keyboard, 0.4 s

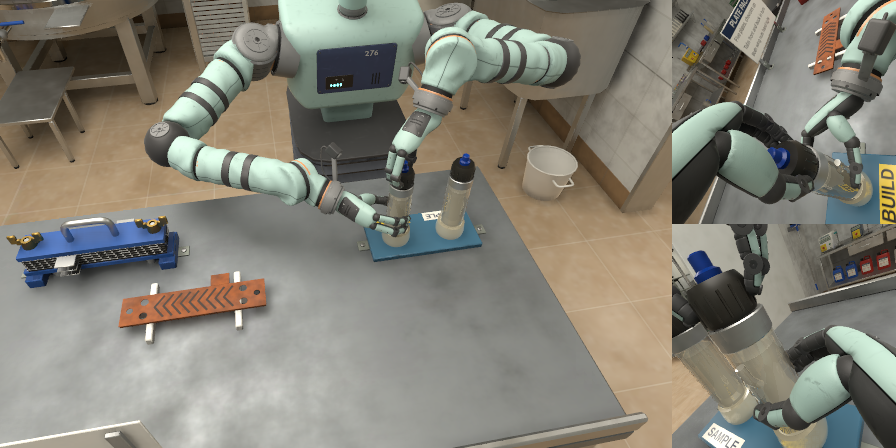R 109 626 624, 88 34 31, 33 0 -94, 37, tips 13 13 104, 18 62 105, 4 64 105. L 108 533 627, 0 100 0, 58 0 81, 34, tips 14 -16 104, 18 -62 105, 4 -63 105. Base. Camera 711, -1 72 69, 100 1 0

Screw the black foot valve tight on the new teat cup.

R> x15 L> a1 w1 e7 x15
